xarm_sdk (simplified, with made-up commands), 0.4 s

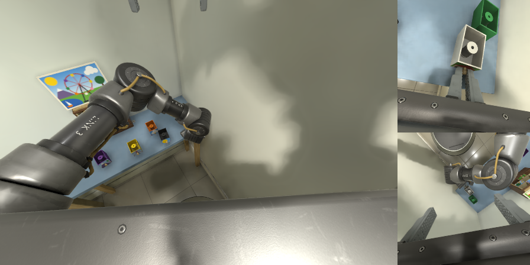R 441 30 570, 0 0 -100, 0 100 0, 110. L 555 18 28, 67 9 -74, 46 -83 31, 8. Base. Camera 120 -4 637, 55 -3 -84, -6 -100 0
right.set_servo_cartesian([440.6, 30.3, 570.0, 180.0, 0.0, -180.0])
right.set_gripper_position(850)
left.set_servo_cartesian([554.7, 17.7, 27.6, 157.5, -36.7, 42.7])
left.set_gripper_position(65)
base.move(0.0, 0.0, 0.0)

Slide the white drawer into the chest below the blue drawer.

right.set_servo_cartesian([440.7, 30.4, 570.2, 180.0, 0.0, -180.0])
left.set_servo_cartesian([554.0, 22.7, 38.1, 157.5, -36.4, 42.7])
left.set_gripper_position(43)
